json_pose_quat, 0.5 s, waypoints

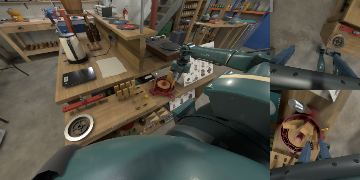R 348 -588 138, 1 -1 -100, -87 -49 0, 24. L 482 332 408, 0 0 -100, 0 -100 0, 110. Base. Head -35 46. Camera 95 -46 555, 56 -40 -72, -58 -82 0
{"right": {"position": [0.348, -0.588, 0.138], "rotation": [0.001, 0.864, -0.503, 0.004], "gripper": 0.024}, "left": {"position": [0.482, 0.332, 0.408], "rotation": [0.000, 1.000, 0.001, 0.000], "gripper": 0.110}, "base": [0.000, 0.000, 0.000], "head": [-0.614, 0.808]}

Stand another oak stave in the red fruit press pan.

{"right": {"position": [0.346, -0.578, 0.158], "rotation": [0.000, 0.864, -0.504, 0.001], "gripper": 0.026}}
